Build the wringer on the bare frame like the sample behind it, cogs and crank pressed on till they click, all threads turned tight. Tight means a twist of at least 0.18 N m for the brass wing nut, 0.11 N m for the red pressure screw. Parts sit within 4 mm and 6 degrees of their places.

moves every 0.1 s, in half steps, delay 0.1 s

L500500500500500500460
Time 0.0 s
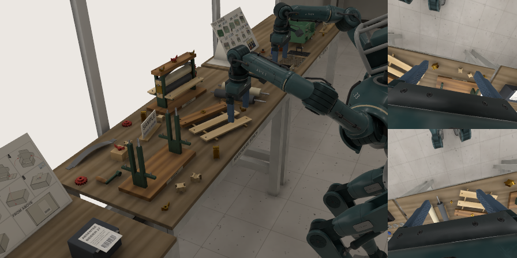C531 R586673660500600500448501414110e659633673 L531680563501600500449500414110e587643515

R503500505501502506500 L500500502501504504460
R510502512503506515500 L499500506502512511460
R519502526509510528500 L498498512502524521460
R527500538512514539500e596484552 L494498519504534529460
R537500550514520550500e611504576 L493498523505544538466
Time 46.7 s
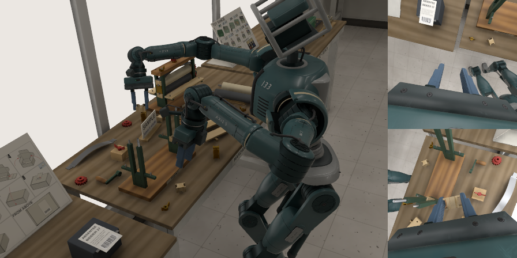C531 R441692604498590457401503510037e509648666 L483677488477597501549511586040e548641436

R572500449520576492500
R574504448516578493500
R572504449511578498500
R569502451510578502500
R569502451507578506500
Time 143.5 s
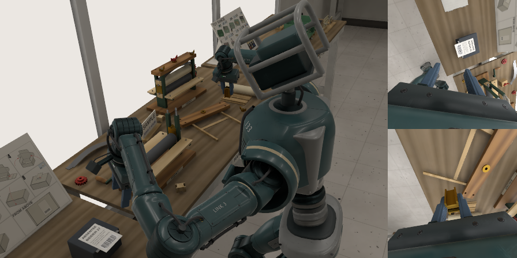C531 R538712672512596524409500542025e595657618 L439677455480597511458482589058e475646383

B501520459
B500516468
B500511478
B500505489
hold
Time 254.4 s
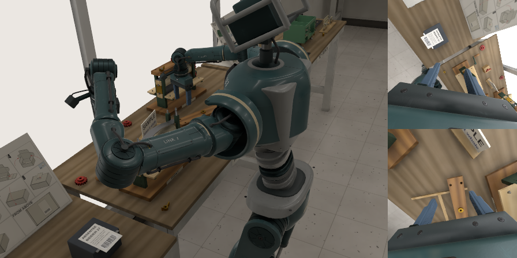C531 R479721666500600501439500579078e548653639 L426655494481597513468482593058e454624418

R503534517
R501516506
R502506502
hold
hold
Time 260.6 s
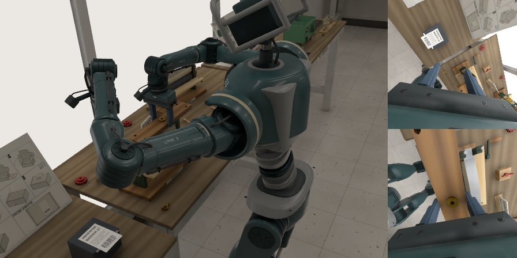C531 R462684555500600500415500553060e508639613 L426655494481597513468482593058e454624418

R487506463
R493502482500498500500
R499500494
hold
hold
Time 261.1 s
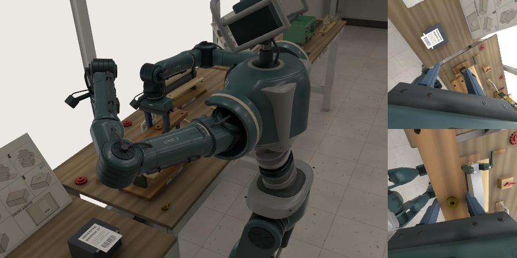C531 R460685549500600500414500551060e505639609 L426655494481597513468482593058e454624418

hold
hold
R493500525
R486500550
R482502568500502500500
R481502576
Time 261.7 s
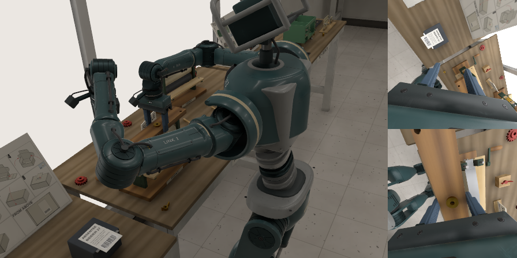C531 R458686559500600500414500552060e508640613 L426655494481597513468482593058e454624418

R480504578
R481504576
R485506562
R489510545
R493512523
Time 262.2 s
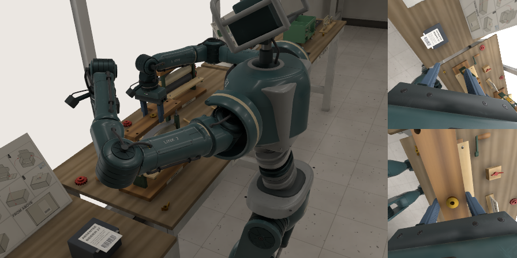C531 R453688576500600500414500552060e514640620 L426655494481597513468482593058e454624418

R498514508
R500512500
R500508498
R500504498
hold
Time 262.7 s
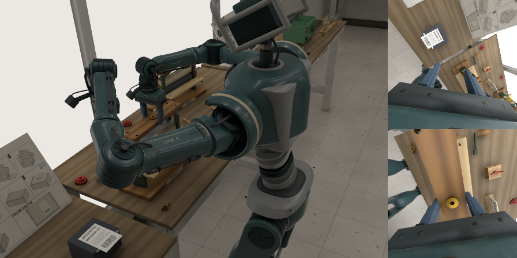C531 R453691577500600501414499552060e514642620 L426655494481597513468482593058e454624418

hold
hold
R500512500
R500524500
R500528500
R500522500
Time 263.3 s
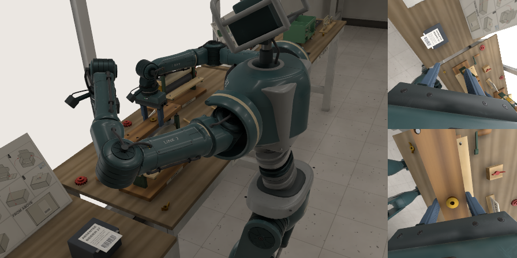C531 R453695577500600501414499552060e514644620 L426655494481597513468482593058e454624418

R502516500
R500508500
R500502500
R500500500500500502500
hold
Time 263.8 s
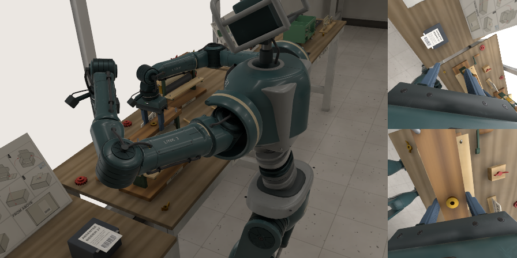C531 R453698577500600501414499552060e515645620 L426655494481597513468482593058e454624418

R500500500
R500502500500500500512
hold
hold
hold
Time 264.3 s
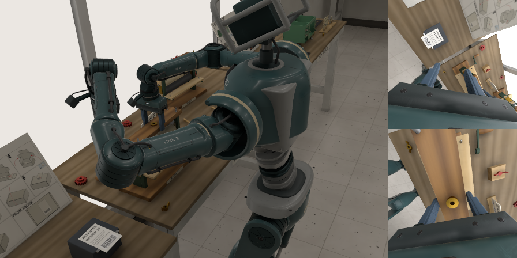C531 R453698577499600501414499552072e515645620 L426655494481597513468482593058e454624418

R500496500
R500474500
R500454500
R500450500
R500456498
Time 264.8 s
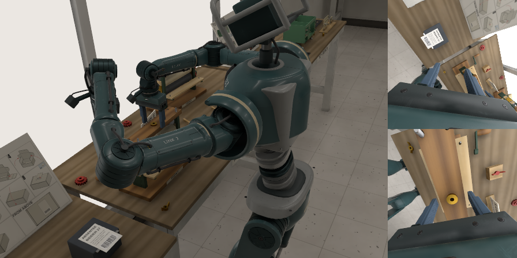C531 R453692577499600501414499552072e514641620 L426655494481597513468482593058e454624418

R500472500
R500492500
hold
hold
R518500520500510500466
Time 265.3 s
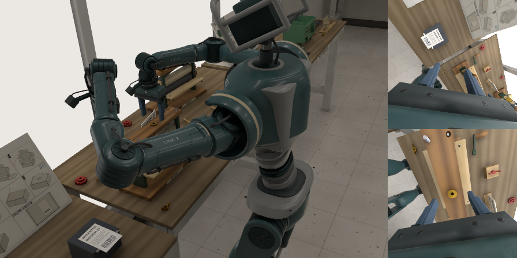C531 R453687577499600501414499552072e514640620 L426655494481597513468482593058e454624418

R538500544500520500500
R557500571500530500500
R570500586500538500500
R577500593500542500500
R579502594498542500500
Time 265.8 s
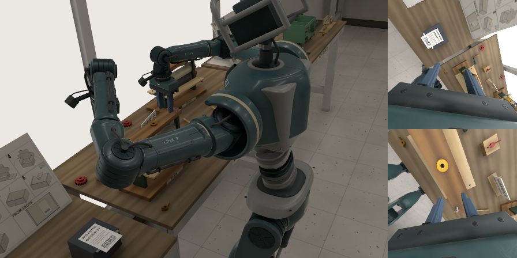C531 R469687597499600501434498575038e533641635 L426655494481597513468481593058e454624418

R580502596498542500500
R580500598500542500500
R579498596500542498500
R579500594500542498500
R580502596500542498500
